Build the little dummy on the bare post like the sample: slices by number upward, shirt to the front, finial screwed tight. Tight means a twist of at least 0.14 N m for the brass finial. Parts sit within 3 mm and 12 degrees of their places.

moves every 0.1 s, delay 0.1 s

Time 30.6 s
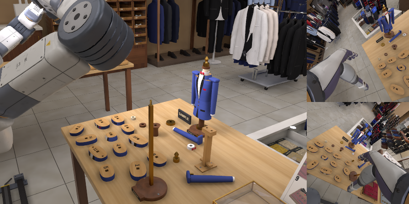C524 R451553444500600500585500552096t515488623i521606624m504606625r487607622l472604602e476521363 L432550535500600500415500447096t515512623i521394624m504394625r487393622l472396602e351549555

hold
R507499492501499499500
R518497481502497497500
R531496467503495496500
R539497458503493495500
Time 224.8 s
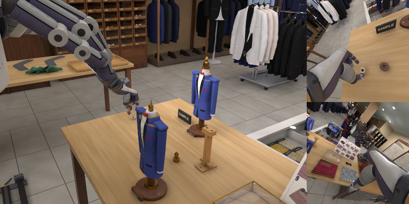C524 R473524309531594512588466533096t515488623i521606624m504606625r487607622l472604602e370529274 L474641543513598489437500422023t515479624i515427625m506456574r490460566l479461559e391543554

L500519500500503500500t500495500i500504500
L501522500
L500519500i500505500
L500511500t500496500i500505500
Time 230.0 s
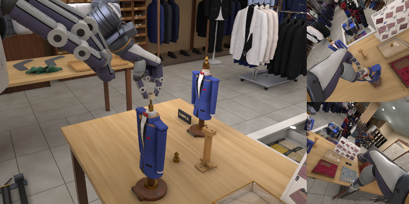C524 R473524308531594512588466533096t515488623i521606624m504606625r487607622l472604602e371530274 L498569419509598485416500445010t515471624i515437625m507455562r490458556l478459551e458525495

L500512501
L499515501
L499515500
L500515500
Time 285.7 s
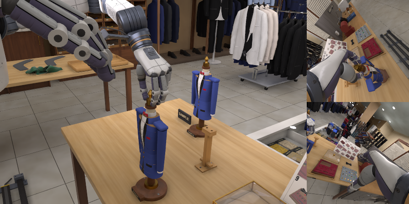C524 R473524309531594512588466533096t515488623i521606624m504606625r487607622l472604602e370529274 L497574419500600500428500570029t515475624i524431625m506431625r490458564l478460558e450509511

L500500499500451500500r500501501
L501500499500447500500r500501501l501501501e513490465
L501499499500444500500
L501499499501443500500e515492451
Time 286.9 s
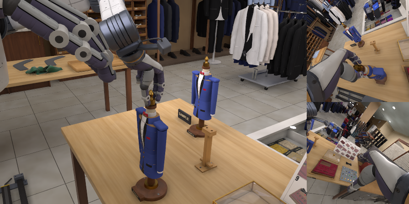C524 R474524308531594512588466533096t515488623i521606624m504606625r487607622l472604602e370530274 L498574419500600500449500414021t515471624i524435625m506435626r490460566l479461560e459508474

L499500501500530500500t500499500i499500500m500502499
L500500500500543501500t500495498i499501499m500504498r500500498l500499498e495493533
L500500500500552501500t500493498i499502499m500505498r500500497l501500497
L500500500500555500500t500493498r500500497l501500497e489494548
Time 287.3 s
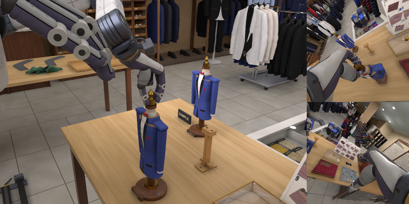C524 R473524309532594512588466533096t515488623i521606624m504606625r487607622l472604602e370529274 L498574419500600500417500444018t516470624i523437625m506436625r490460565l479461559e458505485

L499500501500556499500t499492498m500505498r500500497l501500497
L499500501499556500500t499491497i500502499r500500497
L500500501499555500500t499490497m500505498r500500497l500500498e485508546
L501500501499553500500t498490497i500504499m500507498r500500497l500500498
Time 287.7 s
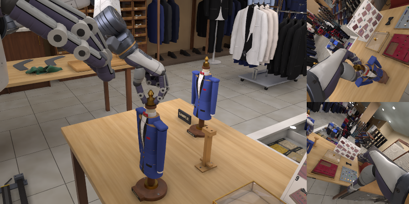C524 R473524308532594512588466533096t515488623i521606624m504606625r487607622l472604602e370529274 L497574419500600500401499514016t517468624i523438624m506437625r490460561l479461555e453507503

L501500501499550500500l500500498e488504527
L501500501499545500500r500499497l500499498
L501499501499542500500
L502500501499541500500
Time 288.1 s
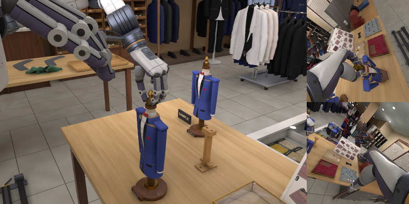C524 R473524309532594512588466533096t515488623i521606624m504606625r487607622l472604602e370529274 L497574419500600501429500571015t517469624i524439624m507437625r490459558l479460553e449509512

L502500500499541500500r499499499l500499499e505537503
L502499500499542500500e508551497
L502500501500547501500
L503500500500552501500r500498499l500499499
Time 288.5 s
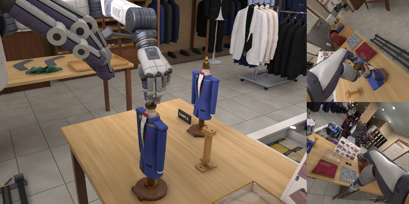C524 R473524309532594512588466533096t515488623i521606624m504606625r487607622l472604602e370530274 L497574419501600500476500597016t517469624i524439624m507438625r490458557l478459551e452525511

L503500500500555501500
L502500499500556501500
L502500499500556501500
L502500499500550501500t496490497e515496448
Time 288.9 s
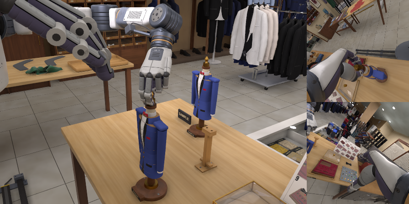C524 R473524309532594512588466533096t515488623i521606624m504606625r487607622l472604602e370530274 L497574419501600500546499589016t518469624i524439624m507437625r490457556l478458551e458531496

L502500499500532501500
hold
hold
L501499499500500501500
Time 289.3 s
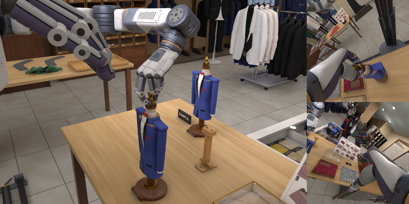C524 R473524309532594512588466533096t515488623i521606624m504606625r487607622l472604602e370529274 L498574420501600500575500566016t518468624i524438624m507437625r490457556l478458551e460530487

Lt495490497
Lt495491498m499506498
L501500498500497501500t498496499i500501500m500503499
L501500498500494501500t500501500i500499500m500499500
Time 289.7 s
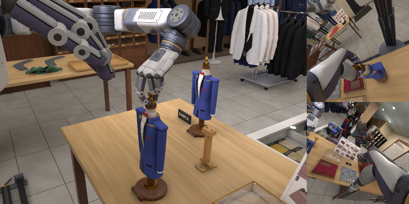C524 R473524309532594512588466533096t515488623i521606624m504606625r487607622l472604602e370529274 L498574420500600500575500566016t517468624i524438624m506437626r490457556l478458551e460530487

L501500498500488500500t500503500i500497500m500497500
L501500498500482500500t500504500i500495500m500496500e497498517
L500500499500469500500
L499500501500456501500i500499500
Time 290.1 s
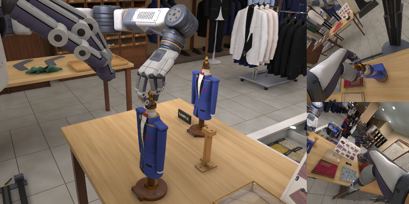C524 R474524308531594512588466533096t515488623i521606624m504606625r487607622l472604602e370529274 L498574419500600500562500578023t518472624i524434625m507433626r490457556l478458551e459529494

L498500502500446500500t499502500i500499500m500498500r500500503l500501501e483492549
L498499501499444500500t498502500r500502506l501502505
L499498500499446500500i500498500r500501504l500502504e483473535
L499499499499452500500r500502505l500500504
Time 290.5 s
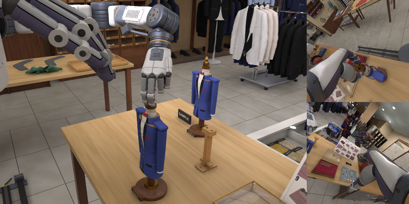C524 R473524309531594512588466533096t515488623i521606624m504606625r487607622l472604602e370530274 L498574419500600501499499600027t516474624i524433625m507431626r490458560l478460554e452524510

L500500498499455500500t499501500r500501504l500501504e490466513
L499501498499458500500i499499501r500502503l501501504
L500500499499459500500r500500502e496465496
L499500500500458500500r500500502
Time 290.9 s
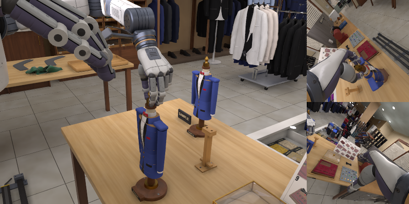C524 R473524308532594512588466533096t515488623i521606624m504606625r487607622l472604602e370529274 L498574419500600500444500583029t515475624i524431625m507431626r490460564l478461559e449512513

L500499500500456500500
L500499499500454500500
L501500499500449500500e511487470
L501500499500446500500
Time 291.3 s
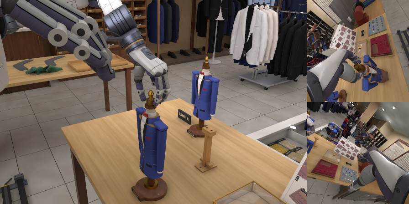C524 R473524309531594512588466533096t515488623i521606624m504606625r487607622l472604602e370529274 L497574419500600500408500539029t515475624i523431626m507431626r490460566l479461559e452505505

L501500499500443500500e515491452
L501500499500443500500
L500500499501442500500e512498448
L500500499501445501500t500496501i500505500m500506500
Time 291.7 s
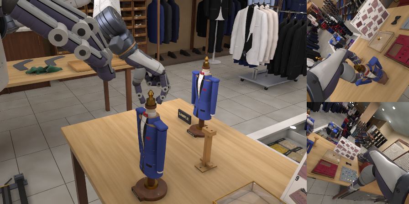C524 R473524309531594512588466533096t515488623i521606624m504606625r487607622l472604602e370529274 L498574419500600499403500476029t515475624i523431626m507431626r490460566l479461559e456503492

L499500499501464501500i500506500
L499501500501487501500t500495500i500506500m500506500
L499501501501508501500t500498499i500501499m500502499
L499500501500519501500t500494498i500502499m500504498r500500499
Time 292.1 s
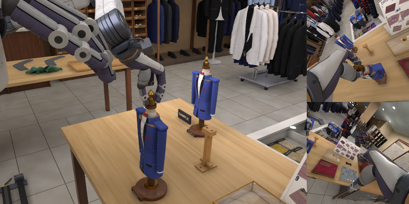C524 R474524308531594512588466533096t515488623i521606624m504606625r487607622l472604602e370529274 L498574419500600500425500434020t515471625i523437626m507436626r490460566l479461559e458504480

L499500501500532500500t500492498i500503499m499505498r500500497l501500497e494494527
L499500500500542500500t500494499i500502500m500503499
L500500500500549500500t500494499i500502500m500504499r500500497
L500500501500551500500t499493498m500504498r500500497l500500497e488504546
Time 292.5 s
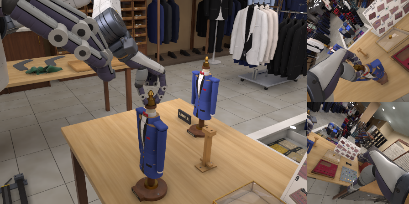C524 R473524308532594512588466533096t515488623i521606624m504606625r487607622l472604602e370529274 L498574419500600500404500472017t516469624i524438625m506437625r490460563l479461557e455503493

L500500501499551500500t499492498i499503499m500505498
L500500501499551500500t499491497r500500497
L501500500499549500500t499490497i499504499m500505498r500499497l501499498e488509532
L501500500499546500500t499489497m500506498e490503522
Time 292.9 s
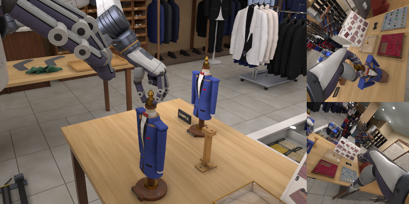C524 R473524309532594512588466533096t515488623i521606624m504606625r487607622l472604602e370529274 L497574419500600500408500538016t516469624i523438625m506437625r490460560l479461554e451506508

L501500500499543500500r500499498l500499498
L501500500499542500500r500499498
L501500500500540500500e502529508
L501499499500542500500e506546503
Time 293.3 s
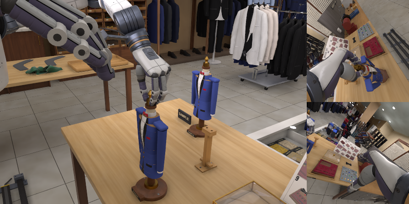C524 R473524309532594512588466533096t515488623i521606624m504606625r487607622l472604602e370529274 L497574419500600500443500582016t516469624i523439625m506438625r490458557l479460552e449511512

L501500500500543500500t498489497m500505498r499499499l500499499e509552495
L501500500499533501500
L501500499499517501500
L500499499
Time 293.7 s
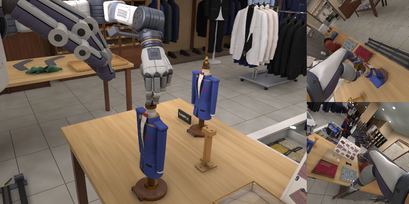C524 R473524309531594512588466533096t515488623i521606624m504606625r487607622l472604602e370530274 L498574419500600500487500599016t517469624i523438625m506438625r490458556l478459551e452525511

hold
hold
Lt496485495i499508497m500506498
Lt497478492i499511496m500509496
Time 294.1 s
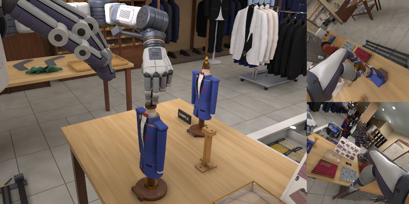C524 R473524309531594512588466533096t515488623i521606624m504606625r487607622l472604602e370530274 L498574419500600499489501599016t517469624i523438625m506438625r490458556l478459551e452525511

L500500499500503500500t497477491
L500500499500510500500t497476491i498512496m499511496
L500499499500519500500l500499500
L500499499500526500500
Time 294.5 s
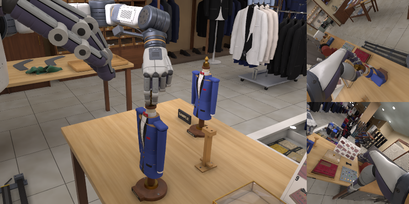C524 R473524309532594512588466533096t515488623i521606624m504606625r487607622l472604602e370530274 L498574419500600500500500600014t517468624i523438625m505439625r490458556l478459551e453527509

L500500499500530500500
L500500499500532500500
L500500499500532500500t494476491i499513495m501509496
L500500499501530500500e509500472
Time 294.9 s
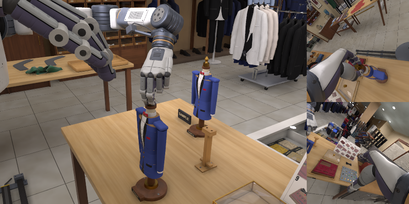C524 R473524309531594512588466533096t515488623i521606624m504606625r487607622l472604602e370530274 L498574419500600499538501592014t520468624i523438625m505440625r490458556l478458551e456531500

L500500500500528500500
L501500499500525500500t490477490i498510496
L501500499500520500500
L501500499501512500500
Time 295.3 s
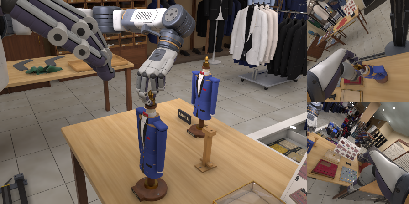C524 R473524309532594512588466533096t515488623i521606624m504606625r487607622l472604602e370529274 L498574419500600499566501575012t521467624i524440624m506439626r490458556l478458551e459531491

Lt488478491
hold
Lt486478490i498511496
Lt489481493i498509497m500509496
Lt495492498i499504499m500504499
L501499499t500501500i500499500m500499500
L501499499501500500500t500503500i500497500m500497500
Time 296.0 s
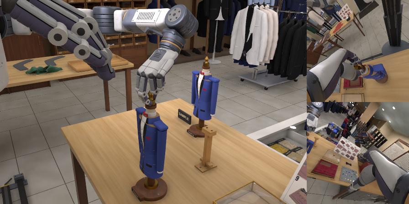C524 R473524309532594512588466533096t515488623i521606624m504606625r487607622l472604602e370529274 L498574419500600499569501573014t522468624i524439625m505439626r490458556l478458551e459531490

Lt499504500i500495500m500495500
Lt496508500i500491500m500491499r500501502l500502503
Lt494507500m501493500r500502506l500501503
Lt495504500i500497501l501502505
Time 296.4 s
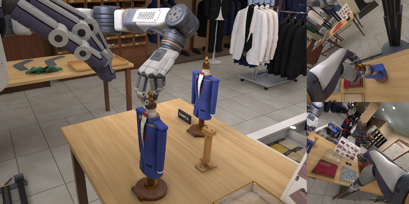C524 R473524308531594512588466533096t515488623i521606624m504606625r487607622l472604602e370529274 L498573419500600500568500573031t519476624i524430625m506430625r490459559l478459553e460530489

Lt497501500l501500503
L500499500r500500502l500500503
L500488500t499500500i499500500r500500502l500500502
L500474500500499500500t499503500i499496500m500497500r500500502e500485502
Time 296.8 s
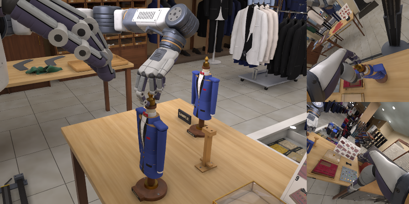C524 R473524309531594512588466533096t515488623i521606624m504606625r487607622l472604602e370529274 L498572419500600500568500573032t516477624i524430626m506429626r490460563l478460557e460530489

L499460505500494500500t499514500i500486500m500486500r500500502l501500501e497478510
L497454512500487500500r500500502l501500501e493476523
L494461524500477500500e487483541
L491473534499470500500l500501501e478487558
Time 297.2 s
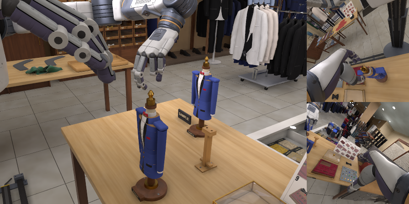C524 R473524308532594512588466533096t515488623i521606624m504606625r487607622l472604602e370529274 L497557423500600500556500583058t515490624i524417626m506416626r490460565l479460558e458521497

L489487543499465500500e470495567
L489491546499464500500
L489494545500464500500l501500501
L489494543500465501500
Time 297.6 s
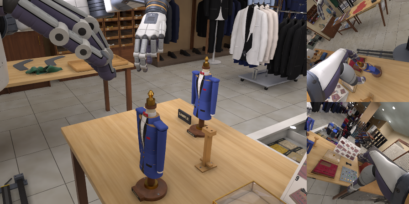C524 R473524309532594512588466533096t515488623i521606624m504606625r487607622l472604602e370529274 L493553438500600500519500598060t515491624i524416626m506415626r490460566l478461559e449520516

L491494536500470500500
L493496528500477500500
L496498517500486500500e482496517
Le492497507
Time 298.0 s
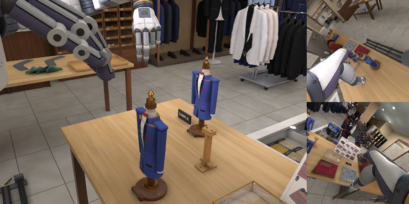C524 R473524309532594512588466533096t515488623i521606624m504606625r487607622l472604602e370529274 L490551451500600500481500598060t515491624i524416626m506415626r490460566l479461560e434519534

hold
hold
hold
hold
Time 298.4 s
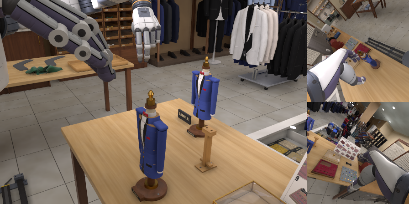C524 R473524308531594512588466533096t515488623i521606624m504606625r487607622l472604602e370529274 L490551451500600500479500598060t515491624i524416626m506415626r490460566l479461560e433518534

hold
hold
hold
hold
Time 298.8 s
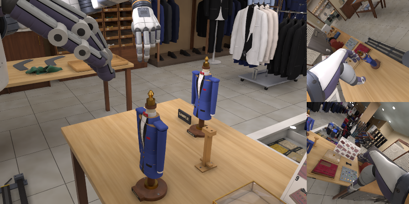C524 R473524309532594512588466533096t515488623i521606624m504606625r487607622l472604602e370529274 L490551452500600500480500598060t515491624i524416626m506415626r490460566l479461560e433518534

hold
hold
hold
hold
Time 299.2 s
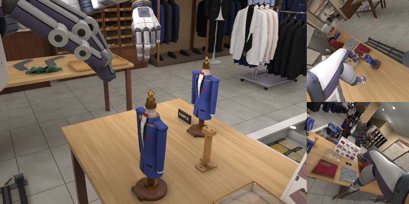C524 R473524309531594512588466533096t515488623i521606624m504606625r487607622l472604602e370529274 L490551451500600500480500598060t515491624i524416626m506415626r490460566l479461560e433518534

hold
hold
hold
hold
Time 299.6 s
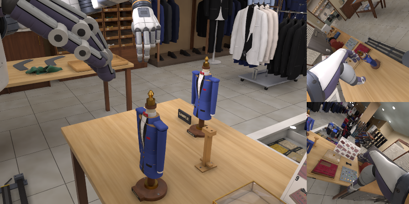C524 R473524309531594512588466533096t515488623i521606624m504606625r487607622l472604602e370529274 L490551451500600500480500598060t515491624i524416626m506415626r490460566l479461560e433518534

done
